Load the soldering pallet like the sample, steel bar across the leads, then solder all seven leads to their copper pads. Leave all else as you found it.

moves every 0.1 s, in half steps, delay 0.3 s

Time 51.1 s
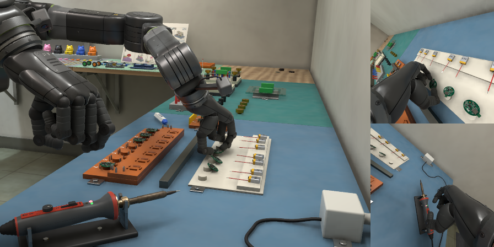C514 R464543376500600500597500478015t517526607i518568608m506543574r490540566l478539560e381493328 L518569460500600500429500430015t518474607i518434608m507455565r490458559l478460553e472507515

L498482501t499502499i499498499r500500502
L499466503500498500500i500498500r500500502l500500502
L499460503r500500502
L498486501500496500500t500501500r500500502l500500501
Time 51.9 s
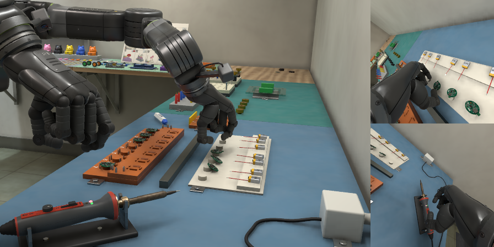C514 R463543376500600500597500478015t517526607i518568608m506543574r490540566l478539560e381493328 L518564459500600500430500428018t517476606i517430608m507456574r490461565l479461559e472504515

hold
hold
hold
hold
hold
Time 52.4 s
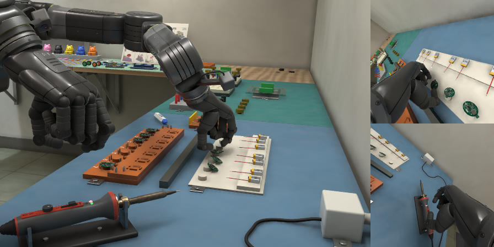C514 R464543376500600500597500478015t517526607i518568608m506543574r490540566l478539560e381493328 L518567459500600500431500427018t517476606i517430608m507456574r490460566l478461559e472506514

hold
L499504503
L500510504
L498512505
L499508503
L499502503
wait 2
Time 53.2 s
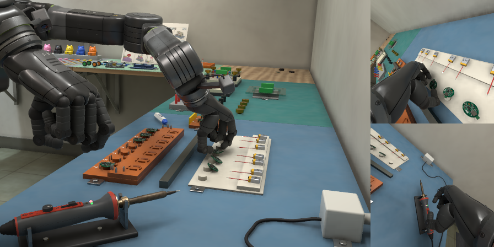C514 R464543376500600500597500478015t517526607i518568608m506543574r490540566l478539560e381493328 L518568459500600500431500427018t517476606i517430608m507456574r490460566l478461559e472507514

Lt500495500i500505500
hold
Li501505500
Lt501498500i501505500
Li501505500
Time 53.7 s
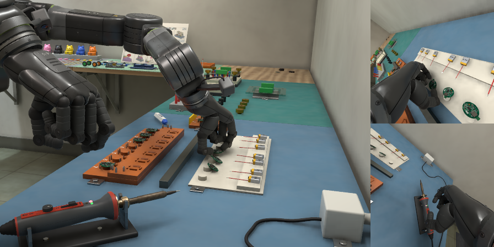C514 R464543376500600500597500478015t517526607i518568608m506543574r490540566l478539560e381493328 L518569460500600500431500427016t517475606i517431608m507456574r490460566l478461559e472508514

Lt500502500i500501500
Lt500499499i500502499m500500497r500500498l500500498
Lr500500497
L498496501t500496499i500503499m500500497l501500497
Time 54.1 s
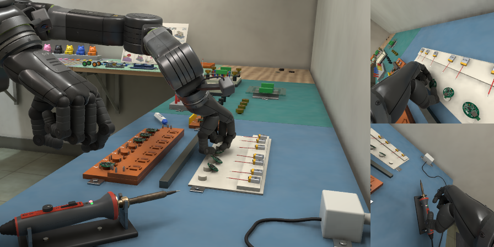C514 R464543376500600500597500478015t517526607i518568608m506543574r490540566l478539560e381493328 L518569460500600500431500427010t518472607i518437608m507456574r490460566l478461559e472508514

L498490501m500500497r500500497e500490500
L498488501m500500497r500500497l501499498e501488497
L498490497i501504498m500500497l500500498
Lm500500497r500499497l500500498
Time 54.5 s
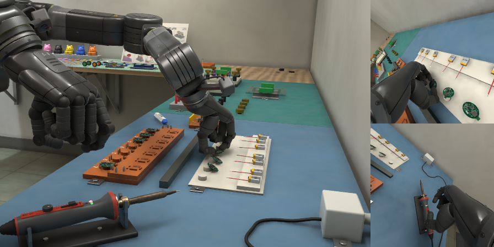C514 R464543376500600500597500478015t517526607i518568608m506543574r490540566l478539560e381493328 L518569460500600500431500427010t518472606i518437608m507456571r490460563l479461557e472508514

hold
L498498501
Lm500500498r499499499l500499499
hold
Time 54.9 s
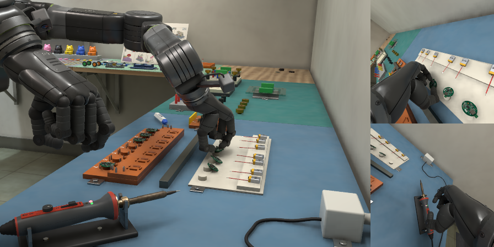C514 R464543376500600500597500478015t517526607i518568608m506543574r490540566l478539560e381493328 L518567459500600500431500427009t518471607i518437608m507456568r491460560l479460555e472506513

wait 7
L497496504
hold
hold
L499498503
hold
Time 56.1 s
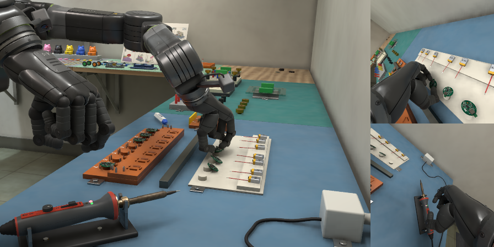C514 R464543376500600500597500478015t517526607i518568608m506543574r490540566l478539560e381493328 L518567459500600500431500427009t518471607i518437608m507456565r490458558l478459553e472506513

hold
L499502503
L498504505
L498506505
hold
L498500501
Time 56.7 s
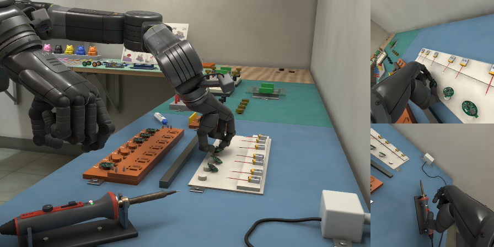C514 R464543376500600500597500478015t517526607i518568608m506543574r490540566l478539560e381493328 L518568459500600500431500427009t518471607i518437608m507456565r490458558l478459553e472506513

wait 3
Lt499499499i500502499
Lt501500500i500501500
Lt500501500i500499500
Lt500502500i500498500
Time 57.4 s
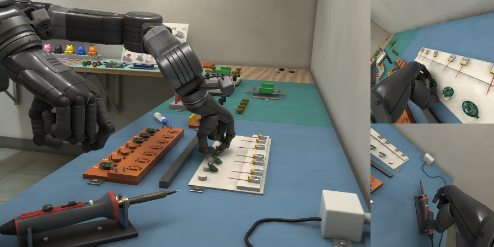C514 R464543376500600500597500478015t517526607i518568608m506543574r490540566l478539560e381493328 L518569459500600500431500427009t518471607i518437608m507456565r490458558l478459553e472507513

Lt500503500i500497500
Lt500502500i500496500m500500503r500500502l500500502
Lm500500506r500502503l500500503
Lm500500506r500502504
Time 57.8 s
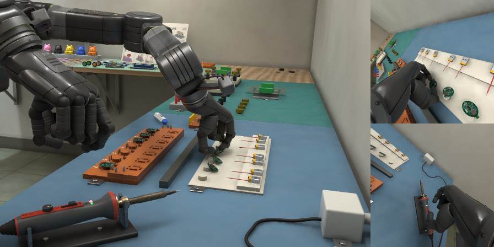C514 R464543376500600500597500478015t517526607i518568608m506543574r490540566l478539560e381493328 L518569459500600500431500427011t518472607i518436608m507456565r490458558l478459553e472507513

L499494503m500500505r500502503
L499488503m499500504r500500502l500500502
L498474501t499502499i499498499r500500502
L498460501500498500500m500500501r500500502
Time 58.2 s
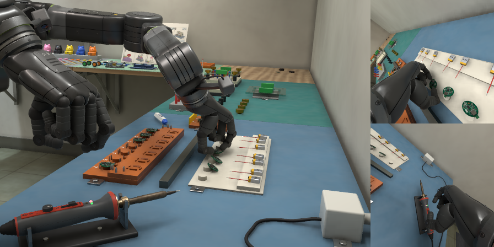C514 R464543376500600500597500478015t517526607i518568608m506543574r490540566l478539560e381493328 L518569459500600500431500427015t518474607i518432608m507456570r490460561l478459556e472507513

L498470501499494498500t499502500r500500502
L498504501500490500500l501501501
L497526502498490501500r500499501
L499518503
